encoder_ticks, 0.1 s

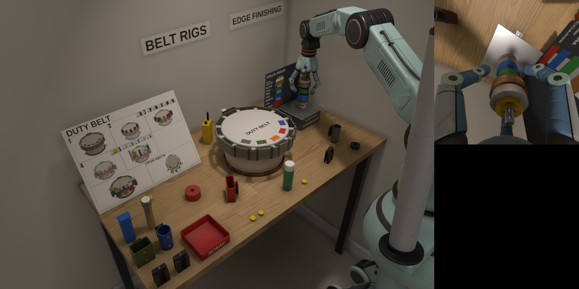R joints 22 51 54 3 67 -25, 605 -242 167, 1 0 -100, 100 4 1, 66, tips 0 -41 146, 36 20 146, -35 20 146. Torso joints 285. Camera -252 790 832, 67 -45 -59, -58 -81 -4
2293,2632,2668,2081,2811,1764,66,0,-41,146,36,20,146,-35,20,146,285

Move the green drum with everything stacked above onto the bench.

2293,2632,2667,2081,2811,1764,58,0,-37,146,32,18,146,-31,18,146,285
